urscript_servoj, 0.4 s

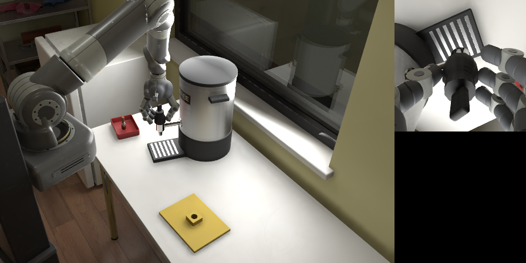R joints 12 59 36 99 -64 47 -85, 601 141 196, 1 -1 -100, -58 81 -1, 44, tips 0 -35 176, 30 33 178, 0 32 178, -30 32 178. Torso joints 930. Camera -319 -866 1163, 60 52 -61, 67 -74 3
servoj([0.2133, 1.0288, 0.6256, 1.7216, -1.1235, 0.8188, -1.4901])
rq_move(181)
set_thumb([0.000, -0.035, 0.176])
set_index([0.030, 0.033, 0.178])
set_middle([0.000, 0.032, 0.178])
set_ring([-0.030, 0.032, 0.178])
set_torso([0.930])

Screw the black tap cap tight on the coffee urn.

servoj([0.2296, 1.0407, 0.6413, 1.7141, -1.1251, 0.8314, -1.6014])
rq_move(215)
set_thumb([0.000, -0.013, 0.169])
set_index([0.030, 0.022, 0.175])
set_middle([0.000, 0.021, 0.175])
set_ring([-0.030, 0.022, 0.175])
